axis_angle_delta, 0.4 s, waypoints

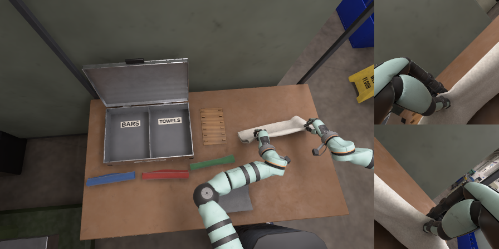R 624 -188 954, 35 3 -94, 93 9 35, 0, tips 12 29 105, 18 42 105, 4 43 106. L 598 50 953, 37 1 -93, -93 -3 -37, 0, tips 12 -29 105, 18 -42 106, 2 -41 106. Base. Camera 339 402 1891, 34 -4 -94, -9 -100 0

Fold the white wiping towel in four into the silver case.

right position: -3.4 -0.3 -2.4; rotation: 0.08 -0.99 0.06 5.7; gripper: 0.0; thumb: 0.5 3.4 -1.9; index: -0.2 -2.2 -1.2; middle: 0.0 -1.2 -0.7
left position: -3.4 -0.3 -2.3; rotation: 0.02 -1.00 0.00 5.8; gripper: 0.0; thumb: 0.5 -3.4 -1.8; index: -0.3 2.3 -1.3; middle: 0.2 1.2 -0.7
base: 0.0 0.0 0.0
